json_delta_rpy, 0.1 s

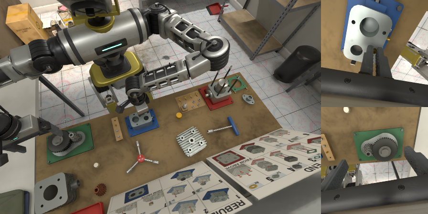R 283 -349 225, 0 0 -100, 0 -100 0, 110. L 271 11 77, 0 0 -100, -100 3 0, 7. Base. Camera 590 -49 736, -40 21 -89, 47 88 -1

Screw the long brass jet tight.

{"left": {"rotation": {"roll": 0.0, "pitch": 0.0, "yaw": -0.2}, "grip": 0.20}}
